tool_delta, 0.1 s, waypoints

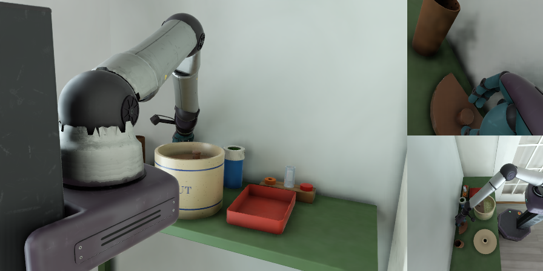R -82 387 1229, 0 100 0, -17 0 99, 37, tips 14 21 124, 24 73 125, 7 73 125, -10 40 66, -22 40 59. Base. Camera 445, 1 23 97, 100 -3 0

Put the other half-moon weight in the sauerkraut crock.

R500500523500500500501t500500500i500500500m500500501r500500500l500500500 B499500500
